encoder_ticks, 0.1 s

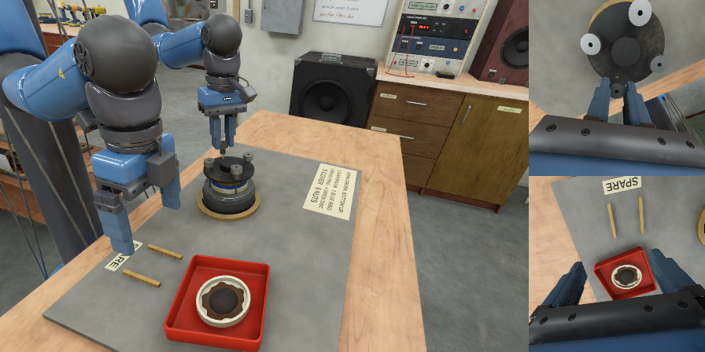R joints 25 10 103 0 -113 -16, 451 -386 1005, 0 0 -100, 15 99 0, 94. L joints -38 23 84 0 -107 169, 467 -89 1002, 0 0 -100, -76 -65 0, 23. Torso joints 825. Base. Camera 655 -673 1287, -12 84 -52, 98 18 7
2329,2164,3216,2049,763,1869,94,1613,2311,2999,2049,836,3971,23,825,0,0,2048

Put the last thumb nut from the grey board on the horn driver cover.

2329,2164,3216,2049,763,1869,94,1614,2311,2997,2049,838,3970,0,825,0,0,2048
